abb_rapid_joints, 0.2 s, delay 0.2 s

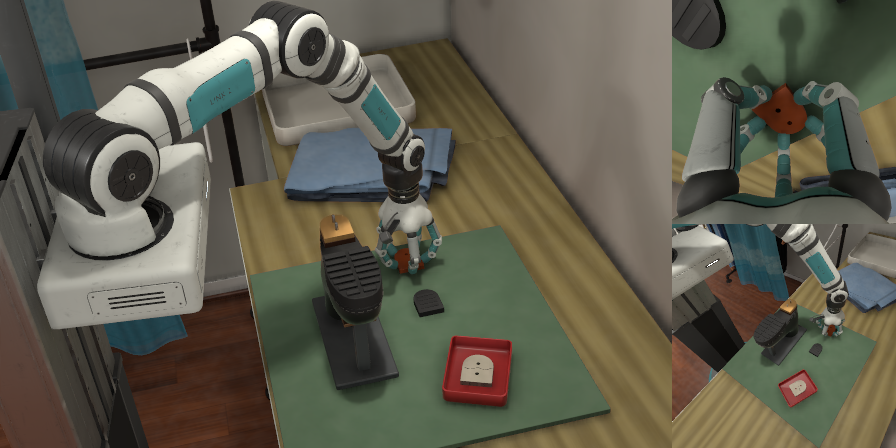R joints -44 79 69 0 32 -53, 493 422 833, 0 0 -100, -12 99 0, 57, tips 0 -36 146, 30 -10 146, 22 29 146, -22 30 146, -31 -10 146. Torso joints 913. Base. Camera 346 -1036 1988, 1 81 -59, 99 -8 -9
MoveAbsJ [-44.1,79.1,69.0,0.4,31.7,-53.2], vmax, fine, tool0;
g_MoveTo 57.3;
Set_thumb [0.0,-36.3,146.5];
Set_index [30.4,-9.7,146.2];
Set_middle [22.1,29.0,146.4];
Set_ring [-22.1,29.9,146.4];
Set_little [-31.3,-9.9,146.4];
Set_torso [913.1];
Set_base [0.0,0.0,0.0];

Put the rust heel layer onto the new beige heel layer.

MoveAbsJ [-44.1,69.6,76.8,0.4,33.4,-53.2], vmax, fine, tool0;
g_MoveTo 42.6;
Set_thumb [0.0,-23.7,142.0];
Set_index [13.1,-5.0,138.6];
Set_middle [9.6,13.6,139.0];
Set_ring [-11.6,16.0,140.3];
Set_little [-13.2,-4.4,138.0];
Set_base [-0.2,-0.1,0.0];
